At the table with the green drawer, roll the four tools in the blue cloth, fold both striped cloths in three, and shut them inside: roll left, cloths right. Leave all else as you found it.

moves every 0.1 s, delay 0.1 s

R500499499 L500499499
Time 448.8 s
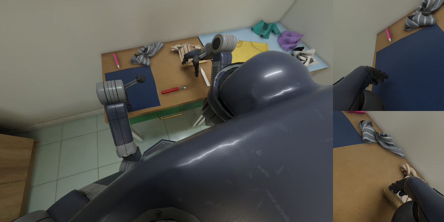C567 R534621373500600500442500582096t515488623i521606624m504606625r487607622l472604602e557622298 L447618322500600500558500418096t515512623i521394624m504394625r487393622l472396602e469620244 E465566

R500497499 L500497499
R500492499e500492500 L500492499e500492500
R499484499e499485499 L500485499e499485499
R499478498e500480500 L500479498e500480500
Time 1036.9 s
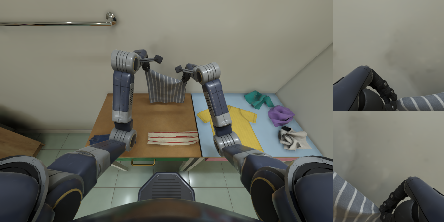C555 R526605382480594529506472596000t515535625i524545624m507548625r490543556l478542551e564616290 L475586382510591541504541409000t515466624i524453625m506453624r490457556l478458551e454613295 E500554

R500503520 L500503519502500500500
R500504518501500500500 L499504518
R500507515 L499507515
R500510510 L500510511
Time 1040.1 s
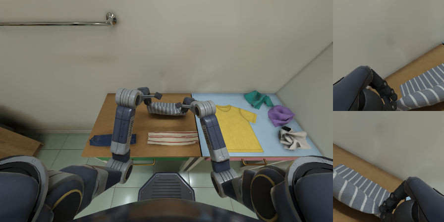C554 R526641352479597510502490600000t515536625i524545624m507548625r490543556l478542551e559632257 L475621352511599514502514401000t515466624i524453624m506453624r490457556l478458551e451630268 E500554

R500501498 L499501498
R500502496501500500500 L499502496
R499505493502501500500 L499505493500501500500
R499507490503502499500 L499508491499502500500
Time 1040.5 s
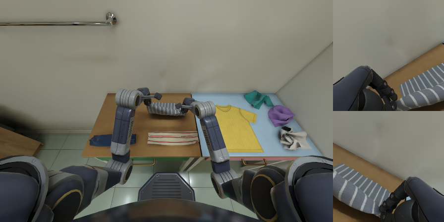C554 R526641351479597510502490599000t515536625i524545624m507548625r490543556l478542551e559632255 L474622351511599513502513401000t515466624i524453625m506453624r490457556l478458551e450630267 E500554

R499509488504502499500 L499509490
R500509488504502499500 L498510489499501500500
R500510488504502499500 L499510489499501500500
R500510489504502499500 L499510490499501500500
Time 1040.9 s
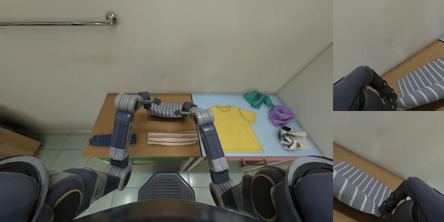C554 R526645348481597515505486599000t515535625i524545624m507548625r490543556l478542551e556634246 L474625348511599512500512401000t515466624i524453625m506453624r490457556l478458551e449632261 E500554

R500510489504502499500 L499511490498502500500
R499510489504502499500 L499511490
R499511489505502499500 L499511490498501500500
R499511489505501499500 L499511491498501500500
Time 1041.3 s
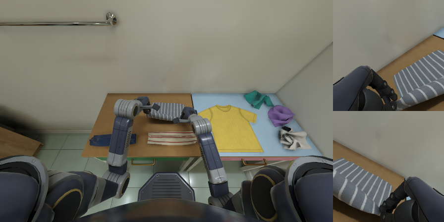C554 R526650343483596522508479597000t515535625i524545624m507548625r490543556l478542551e552633235 L474631343511599509497510401000t515466624i524453624m506453624r490457556l478458551e448633256 E500554

R499511489505501498500 L498511492498501500500
R499511489505502498500 L498512491497501501500
R499511489505502499500 L499512492497501501500
R500511490505501499500 L500512492497501500500
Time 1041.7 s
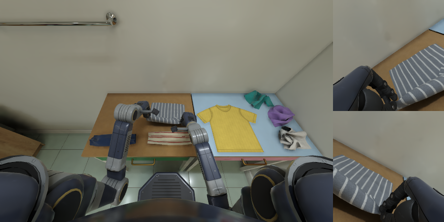C554 R526655339486594530509471595000t515535625i524545624m507548625r490543556l478542551e549631224 L473636340511599505496506400000t515466624i524453624m506453624r490457556l478458551e448633251 E500554

R500511491505501498500 L499512493497500500500
R500510492504501498500 L499511494497500500500
R499508493 L500508496498500500500
R499505496502500500500 L500505498499500500500
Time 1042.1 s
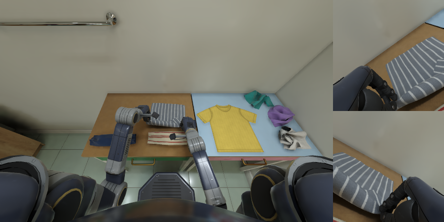C554 R525659336488592536510465593000t515535625i524545624m507548625r490543556l478542551e546628216 L473641337510599501495502400000t515466624i524453624m506453624r490457556l478458551e447634248 E500554

R500502498
hold
R500499499
hold
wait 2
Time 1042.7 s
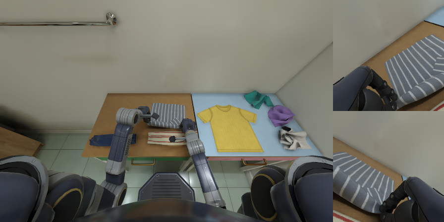C554 R525661334489592538510463592000t515535625i524545624m507548625r490543556l478542551e545627214 L473643336510599500495500400000t515466624i524453624m506453624r490457556l478458551e447634247 E500554

hold
L500500500
L500501503
L500502507500501500500
R500499499501501499500 L500502510
L501503512500501500500
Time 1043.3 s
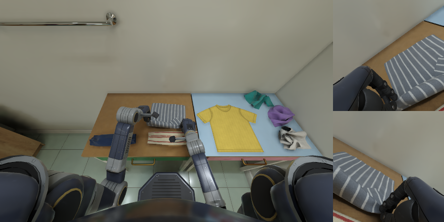C554 R525661335489592538510463592000t515535625i524545624m507548625r490543556l478542551e545627214 L473644339510599499494500400000t515466624i524453624m506453624r490457556l478458551e447634248 E500554

L501504513
R500499498501500500500 L500504512500501500500
L501506511
R501499498501501500500e495498498 L501507511
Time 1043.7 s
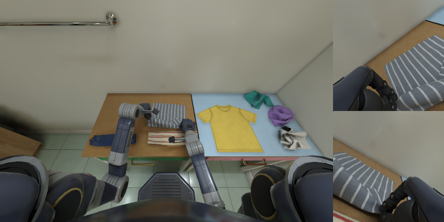C554 R525661334490591540510461592000t515535625i524545624m507548625r490543556l478542551e544627213 L473646344510599499493499400000t515466624i524453624m506453624r490457556l478458551e448633253 E500554

Re494498498 L501508510501501500500
L500508510
R499499499501500500500 L500508510
L501509509
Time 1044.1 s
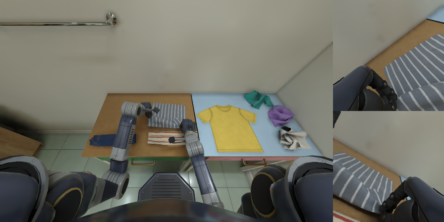C554 R525661334490591540511461591000t515535625i524545624m507548625r490543556l478542551e543626212 L473650350510599499492500400000t515466624i524453624m506453624r490457556l478458551e448633256 E500554

R500499498501500500500 L501510508
R501499498501501500500 L501510508500501501500
R500499499501501500500 L500510508
R500500499 L500510507
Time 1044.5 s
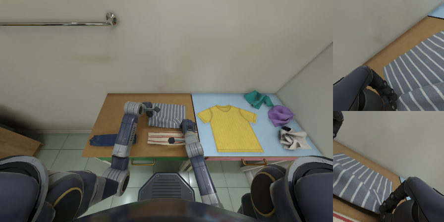C554 R525661334490590542512459591000t515535625i524545624m507548625r490543556l478542551e542625211 L473655354510600499491500400000t515466624i524453624m506453624r490457556l478458551e448632258 E500554

R500500499501500500500 L501510505
L501507504501500501500
L500504502
hold
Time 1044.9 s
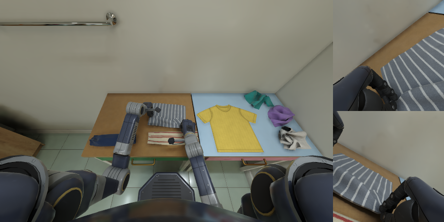C554 R525661334491590543512458590000t515535625i524545624m507548625r490543556l478542551e541625211 L474659356509600499491500400000t515466624i524453624m506453624r490457556l478458551e449632259 E500554

hold
hold
R500497500 L500500499
R500494502499500501500
R499491504497499501500 L500501500
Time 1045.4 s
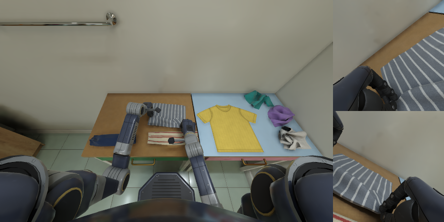C554 R525660334490590542512459590000t515535625i524545624m507548625r490543556l478542551e541625211 L474659356509600499491500400000t515466624i524453624m506453624r490457556l478458551e449632259 E500554

R498487506496498501500 L501501500
R497485508496498501500 L501501500
R497485508496498501500 L500502500
R496485508495498501500 L500502500
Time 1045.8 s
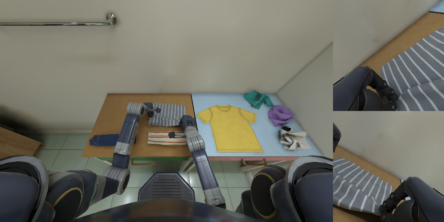C554 R524655337488592537511464593000t515535625i524545624m507548625r490543556l478542551e545628217 L474660357509600499491500400000t515466624i524453624m506453624r490457556l478458551e449632259 E500554

R496484508495497500500 L500501500
R497485509496497500500 L500501500
R496487511496497501500 L500501500
R496487512496496501500 L500502499
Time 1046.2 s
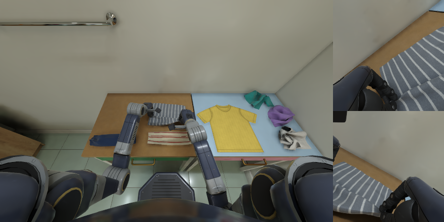C554 R522648341486594530507471595000t515535625i524545624m507548625r490543556l478542551e550632228 L474661357509600499491500400000t515466624i524453624m506453624r490457556l478458551e449632259 E500554

R496487512497496501500 L500502499
R496488511497496501500 L500502500
R496488511496496500500 L500501500
R496488513497497500500 L500501500
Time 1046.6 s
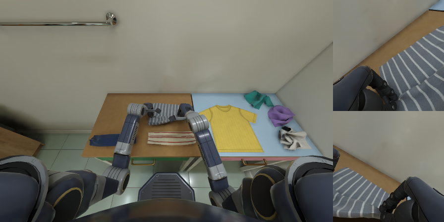C554 R520643346483596523501477597000t515535625i524545624m507548625r490543556l478542551e555634241 L474662357509600499491500400000t515466624i524453624m506453624r490457556l478458551e449632259 E500554

R497489513498497501500 L501502500
R498490512499497501500
R498491512500497500500 L500501499
R498494509500498500500
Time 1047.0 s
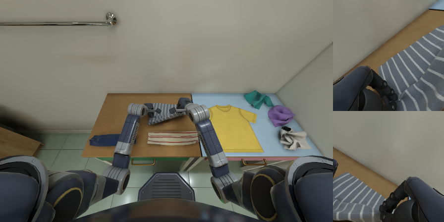C554 R519639352482596520497479598000t515536625i524545624m507548625r490543556l478542551e559633253 L474663357509600499491500400000t515466624i524453624m506453624r490457556l478458551e449632259 E500554

R499496505
L500500500
hold
hold
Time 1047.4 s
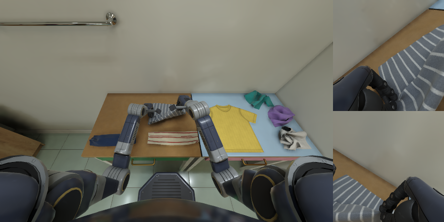C554 R519637354481596519496480598000t515536625i524545624m507548625r490543556l478542551e560632257 L474663358509600499491500400000t515466624i524453624m506453624r490457556l478458551e449632259 E500554

hold
R501501498
R501502496501500500500
R502503492502501500500
R503505489503503500500
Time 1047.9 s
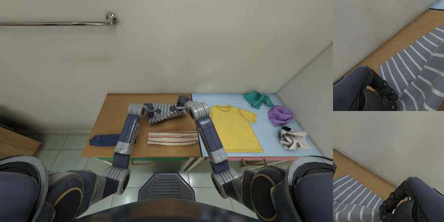C554 R519638354481596520496479598000t515536625i524545624m507548625r490543556l478542551e559632256 L474663358509600499491500400000t515466624i524453624m506453624r490457556l478458551e449632259 E500554

R504506488503503500500
R504506487503503500500
R504507487503503500500
R504508488503503500500
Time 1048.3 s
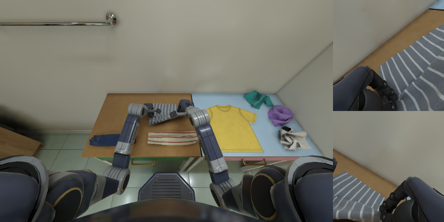C554 R521641349482595525500475597000t515535625i524545624m507548625r490543556l478542551e556634246 L474663358509600499491500400000t515466624i524453624m506453624r490457556l478458551e449632259 E500554

R504509489504502499500
R503510489504502499500
R503510489503503500500
R503510489503503500500
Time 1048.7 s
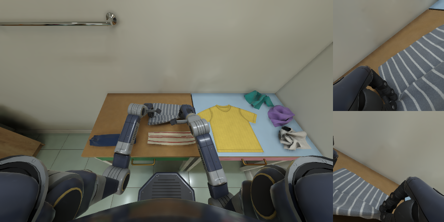C554 R522645345484594531503470595000t515535625i524545624m507548625r490543556l478542551e552633234 L474663358509600499491500400000t515466624i524453624m506453624r490457556l478458551e449632259 E500554

R503510490504502499500
R503510490504502499500
R503511490504503499500
R503511490504503499500
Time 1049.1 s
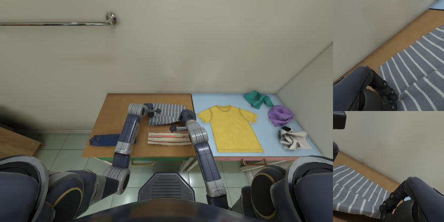C554 R524649341486592536506464593000t515535625i524545624m507548625r490543556l478542551e548631224 L474663358509600499491500400000t515466624i524453624m506453624r490457556l478458551e449632259 E500554

R502511490504502499500
R502511490503502499500
R503512491503502499500e488492485
R503512491503502500500
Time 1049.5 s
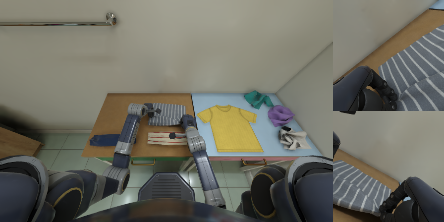C554 R525654337488590541509460591000t515535625i524545624m507548625r490543556l478542551e544627215 L474663358509600499491500400000t515466624i524453624m506453624r490457556l478458551e449632259 E500554

R502511492502502500500
R502510493
R501507495500501500500
R501504496500501500500
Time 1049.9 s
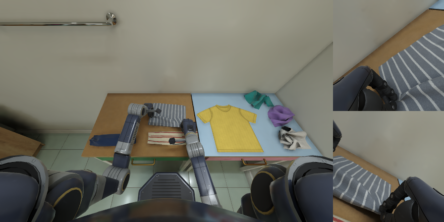C554 R526660334490589545511457589000t515535625i524545624m507548625r490543556l478542551e540624210 L474663358509600499491500400000t515466624i524453624m506453624r490457556l478458551e449632259 E500554

hold
R500501498
R500500499
hold
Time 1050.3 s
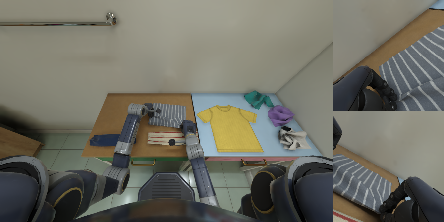C554 R526661333490589545512457589000t515535625i524545624m507548625r490543556l478542551e538624209 L474663358509600499491500400000t515466624i524453624m506453624r490457556l478458551e449632259 E500554

hold
Lt501496498i500498500m500497500r500501502l500501501
L500500500t500503500i501487502m501487502r500501504l501502505
L500500501t500508501i502482502m501481502r500501506l500501506
L500500503i500483500m500484501r500501504l501502507
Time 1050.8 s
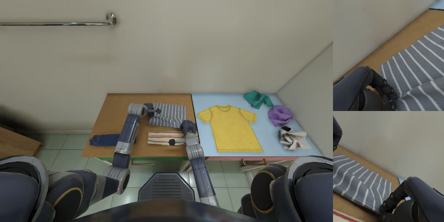C554 R526661333490589545512457589000t515535625i524545624m507548625r490543556l478542551e538624209 L474663358509600499491500400001t515465623i524450625m506449624r490458558l478459552e449632259 E500554

L501500503t500506501
L501500503r500500502
L500500503r500500502l500500501
L500500502r500500502
